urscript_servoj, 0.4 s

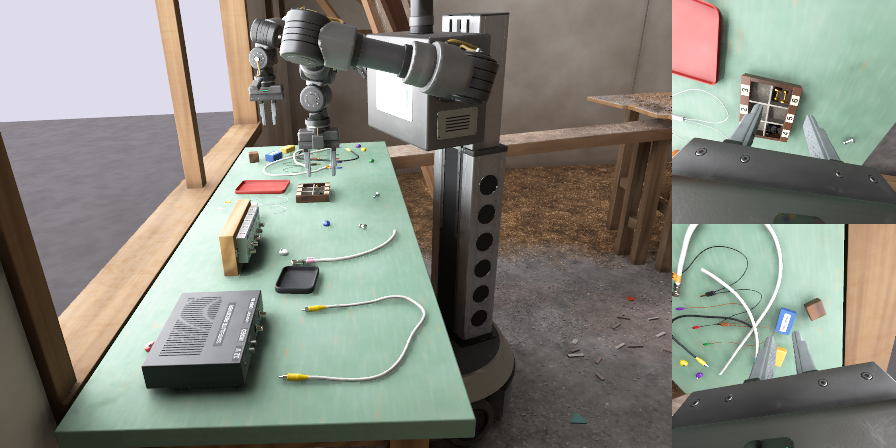R joints 142 69 -135 126 -84 16 -107, 374 -461 941, 0 0 -100, 93 -36 0, 24. L joints 107 -12 -103 115 -67 9 105, 335 -54 865, 0 0 -100, -93 38 0, 58. Torso joints 644. Base. Camera 775 1265 1294, -31 -87 -39, -93 36 -5
servoj([2.4758, 1.1958, -2.3590, 2.2036, -1.4607, 0.2837, -1.8759]) # right
rq_move(200) # right
servoj([1.8759, -0.2056, -1.7989, 2.0107, -1.1775, 0.1487, 1.8255]) # left
rq_move(121) # left
set_torso([0.644])
set_base([0.000, 0.000, 0.0000])

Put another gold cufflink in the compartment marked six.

servoj([2.4762, 1.1965, -2.3592, 2.2033, -1.4611, 0.2836, -1.8767]) # right
servoj([1.9834, -0.0540, -1.6928, 2.1701, -1.2118, 0.2586, 1.8597]) # left
rq_move(117) # left
